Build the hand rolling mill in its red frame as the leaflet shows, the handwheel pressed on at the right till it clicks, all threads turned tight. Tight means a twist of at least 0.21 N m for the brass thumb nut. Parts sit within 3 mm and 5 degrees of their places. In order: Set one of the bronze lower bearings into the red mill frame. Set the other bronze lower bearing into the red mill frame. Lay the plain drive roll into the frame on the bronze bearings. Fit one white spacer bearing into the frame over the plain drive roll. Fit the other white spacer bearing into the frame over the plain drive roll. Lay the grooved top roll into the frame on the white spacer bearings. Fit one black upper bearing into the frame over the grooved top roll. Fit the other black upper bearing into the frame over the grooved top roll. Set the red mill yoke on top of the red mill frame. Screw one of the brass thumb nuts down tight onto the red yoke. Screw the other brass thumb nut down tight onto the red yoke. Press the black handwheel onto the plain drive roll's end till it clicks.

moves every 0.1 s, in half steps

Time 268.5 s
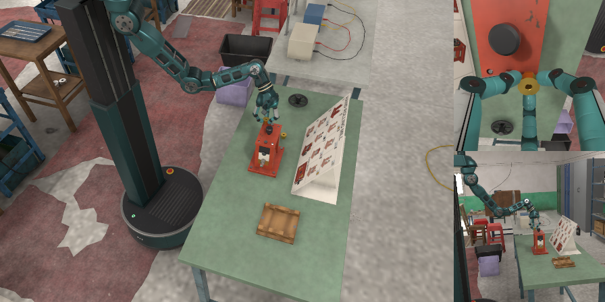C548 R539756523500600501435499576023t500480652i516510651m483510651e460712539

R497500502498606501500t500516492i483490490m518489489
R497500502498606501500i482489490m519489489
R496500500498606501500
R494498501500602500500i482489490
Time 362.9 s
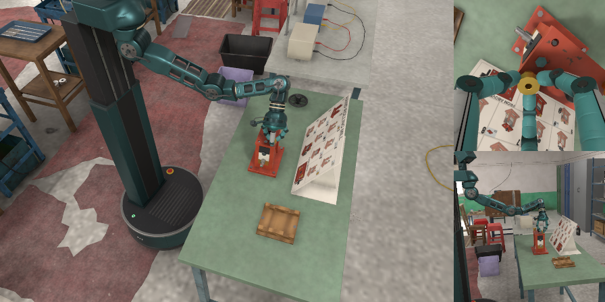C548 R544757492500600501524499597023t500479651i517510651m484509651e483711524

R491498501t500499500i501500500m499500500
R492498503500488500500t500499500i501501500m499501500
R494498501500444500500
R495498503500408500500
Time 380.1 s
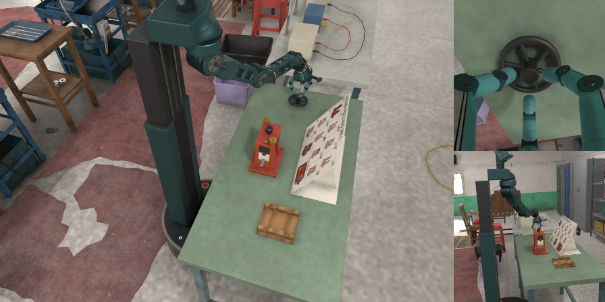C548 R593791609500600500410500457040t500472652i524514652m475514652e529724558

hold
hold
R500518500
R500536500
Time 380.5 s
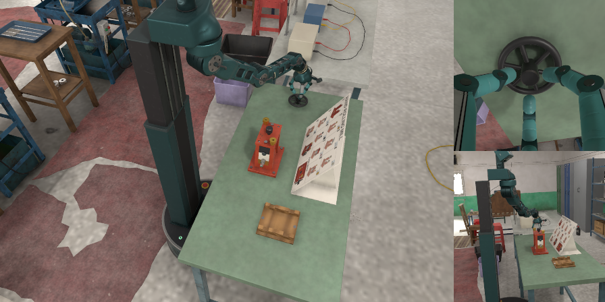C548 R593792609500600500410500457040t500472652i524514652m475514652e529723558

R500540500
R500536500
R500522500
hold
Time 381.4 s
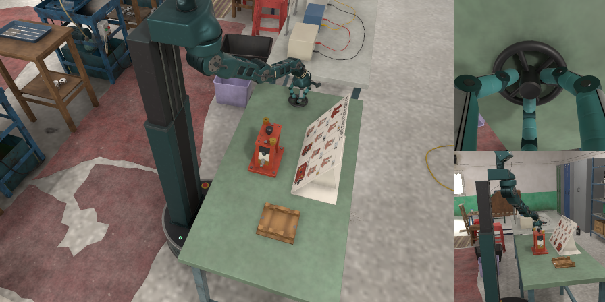C548 R593799609500600500410500457032t500475652i521512653m479512652e531719560

Rt500504500i496497500m504498500
Rt500504500i496497500m504498500
Rt500504500i495497500m504498500
Rt500504501i499500500m499500500
Rt500501501
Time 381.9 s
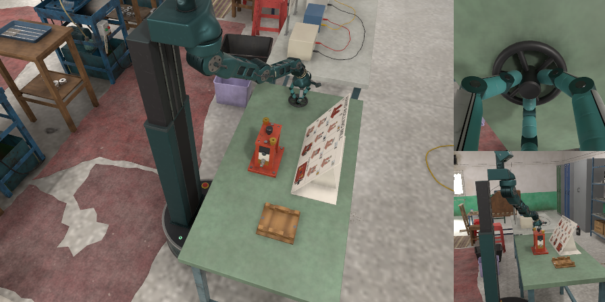C548 R593799609500600500410500457025t500480653i518510653m481511653e531719560

Rt500510495i484491491m515491492
Rt500521487i470483479m529483481
Rt500525484i466481474m533481476
Rt500524486i467481476m532482477
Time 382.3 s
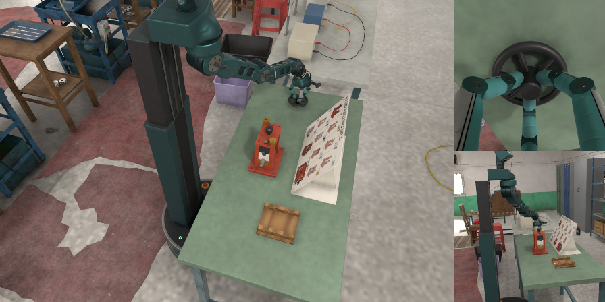C548 R593799609500600500410500457021t500483651i516509652m483510652e531719560

Rt500523487
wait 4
R500498500
hold
hold
hold
R497480499500502500500
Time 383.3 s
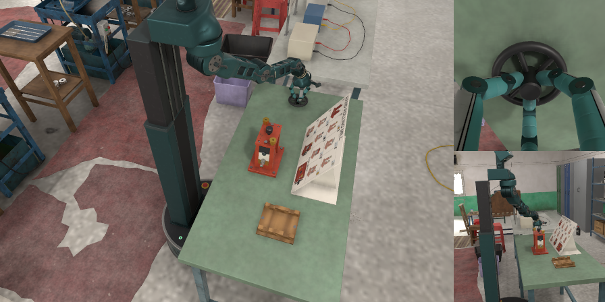C548 R593799609500600500410500457021t500483651i516509652m483510652e531719560

R495460496500504500500
R484444486500510500500
R474434476500516500500t500527483i464479471m536480472
R462426469500520500500m536480472
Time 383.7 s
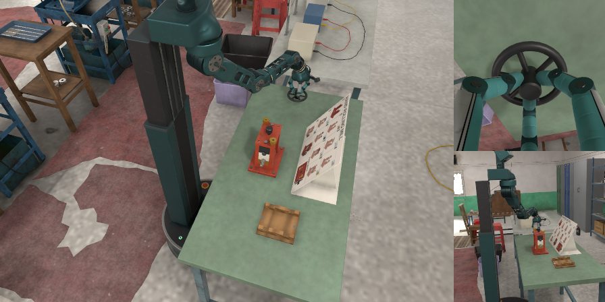C548 R589786606500600501406501465020t500483651i516509652m483510651e525729555

R457420465498522501500m536480472
R455418462498522501500m536480472
R455418462498522501500
R454420463498522501500
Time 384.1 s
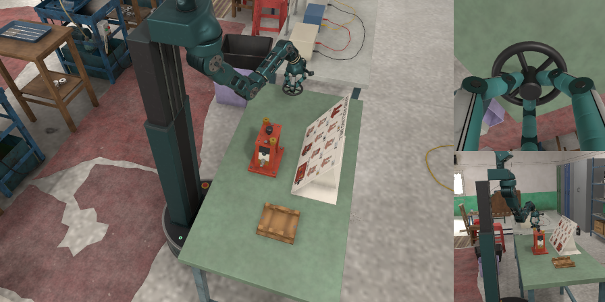C548 R579768598501600501402501480020t500483651i516509652m483510651e518736551

R454420463498524501500
R456426464498522501500
R460432466499520503500
R470446474498516504500
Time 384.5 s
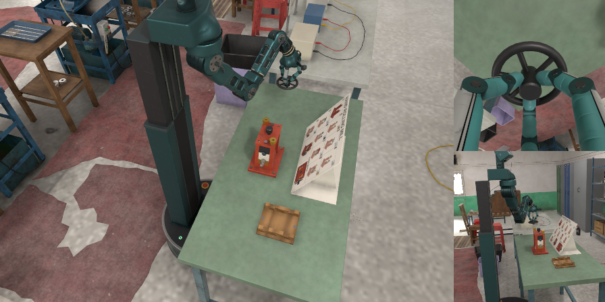C548 R571755591501600501400501494020t500483651i516509652m483510651e516737551

R480460482497512502500m536481472
R489476490498506501500m536481472
Rm536481472
Rm537481472
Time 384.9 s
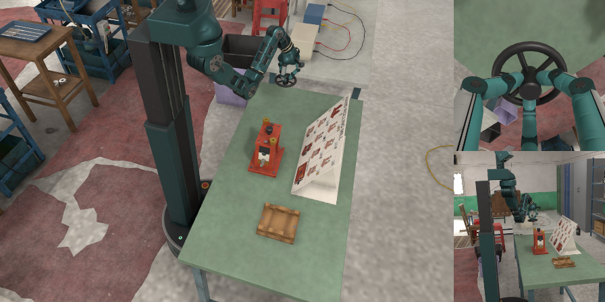C548 R568749588500600500400500499020t500483651i516509652m483510651e517736553

R500500500m537481472
Rm537481472
Rm537481472 B500500497
Rm537481472 B500500490
Rm537481472 B499500481
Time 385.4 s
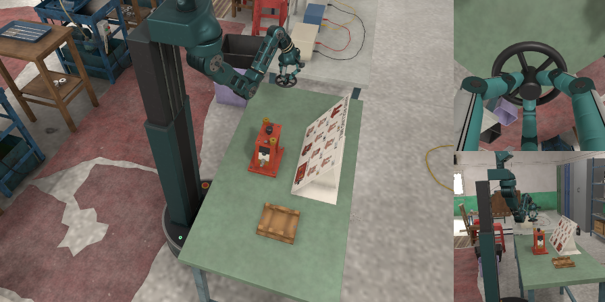C548 R569749587500600500400500500020t500483651i516509652m483510651e517736552

Rm537481472 B499500472
Rm537481472 B499500464
R501498497m537481472 B499500457
Rm537481472 B499500450
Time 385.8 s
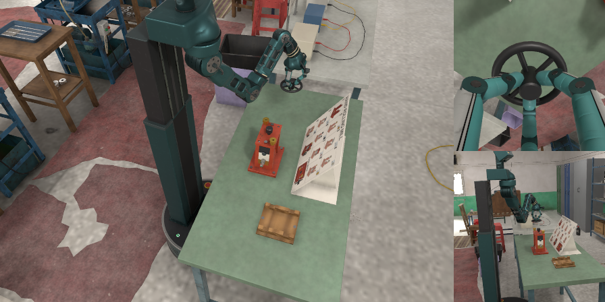C548 R574749578500600500400500509020t500483651i516509652m483510651e520736546

Rm537481472 B498500443
R499500498m537481472 B498500437
R499500498m537481472 B498500432
R499500498500502500500m537481472 B498500427
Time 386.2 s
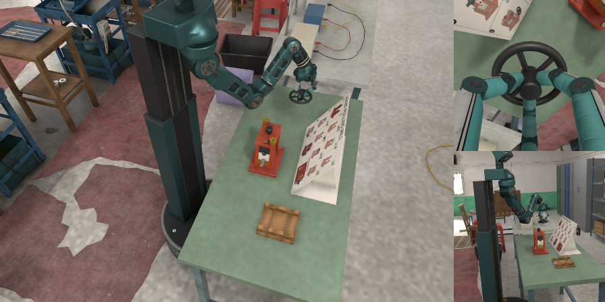C548 R583749554500600500404500528020t500483651i516509652m483510651e523736535

Rm537481472 B498500423
Rm537481472 B498500420
Ri463480471m537481472 B498500417
Ri463480471m537482472 B497500416
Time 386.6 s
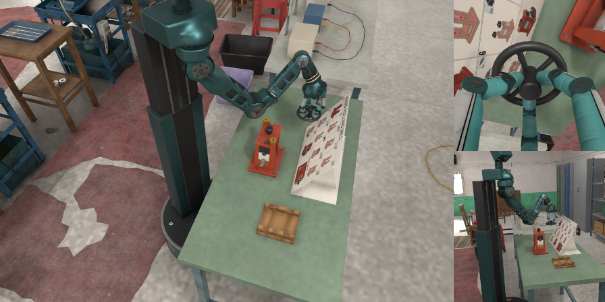C548 R587750525500600500414500551020t500483651i516509652m483510651e524736520

R499498498i463480471m537482472 B497500416
Ri463480471m537482472 B498500416
Ri463480471m537482472 B498500417
Ri463480471m537482472 B498500419
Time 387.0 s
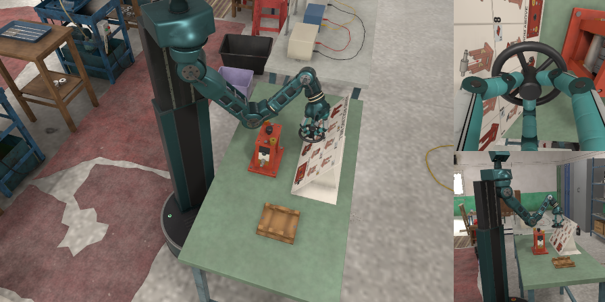C548 R584749497500600500427500568020t500483651i516509652m483510651e522736505

Ri463480471m537482472 B497500422
Ri463480471m537482472 B498500426
Ri463480471m537482472 B498500431
Ri463480471m537482471 B498500437
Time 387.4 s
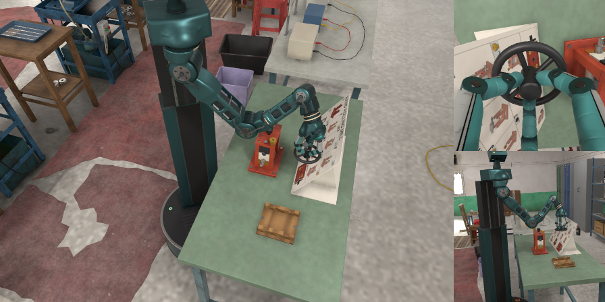C548 R574749467500600500446500584020t500483651i516509652m483510651e516736492

R501500502i463480471m537482471 B498500443
Ri463480471m537482472 B498500449
Ri463480471m537482472 B499500456
Ri463480471m537482471 B499500463
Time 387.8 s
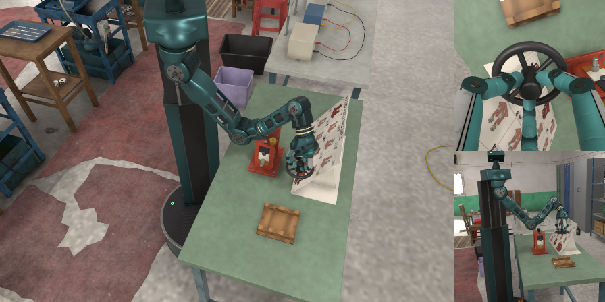C548 R565750452500600500459500591020t500483651i516509652m483510651e511736484

Ri463480471m537482471 B499500472
Ri463480471m537482471 B499500480
R501498502i463480471m537482471 B499500488
R502498503500498500500i463480471m537482471
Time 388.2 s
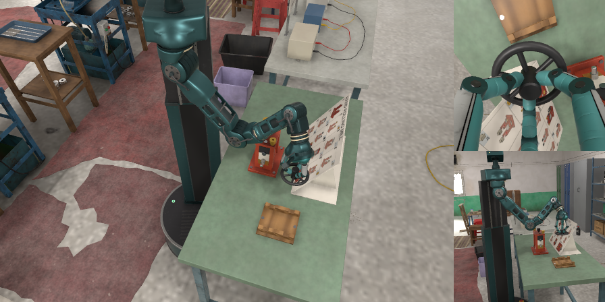C548 R559749444500600500466500594020t500483651i516509652m483510651e508736481

Ri463480471m538482471
Ri463480471m538482471
Ri463480471m538482471
Ri463480471m538483471
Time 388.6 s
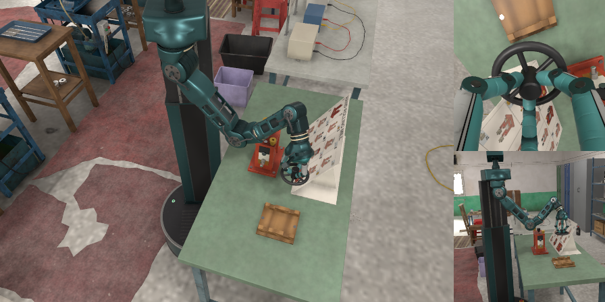C548 R559749445500600500465500594020t500483651i516509652m483510651e508736481

Ri463480471m538483471
Ri463480471m538483471
Ri463480471m538483472
Ri463480471m538483472
Ri463480471m538483472
R498502501503502501500i463480471m538483472
R493508504508504502500i463480471m538483472
R491518505516506507500i463480471m538483472
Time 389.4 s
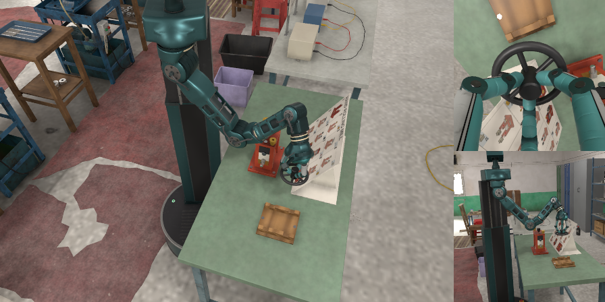C548 R559750445499600503467497594020t500483651i516509652m483510651e508736481

R490530506524510509500i463480471m538483472
R490540506534516509500i463480471m538483472
R491552505541520510500i463480471m538483472
R489562505548520510500i463480471m538483472
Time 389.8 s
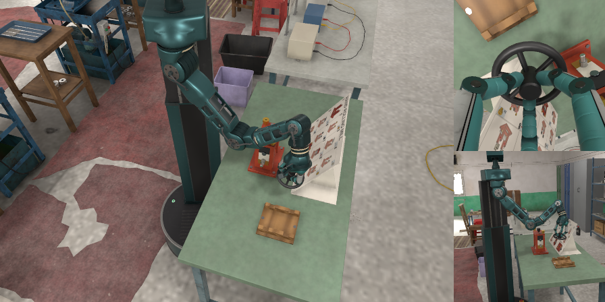C548 R557757447494597522476477594020t500483651i516509652m483510651e508734475

R480568510553522510500i463480471m538483472
R470566516556524507500t501526484i463480471m538483472
R462560521557526505500i463480471m538483472
R452556525558526502500i463480471m538483472
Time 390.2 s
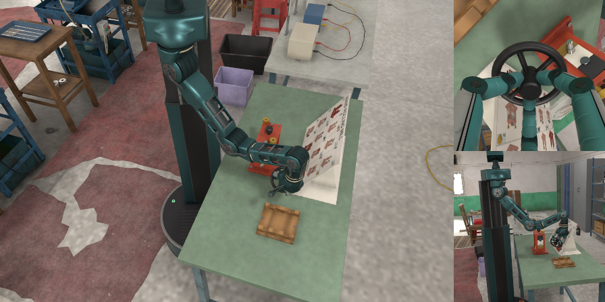C548 R551772452496577564495436577020t500483651i516509652m483510651e502734468

R447550528558526499500i463480471m538483472
R443546530557524498500i463480470m538483471
R441542534558524495500i463480470m538483471
R444538535556524491500t501526484i463480471m538483472
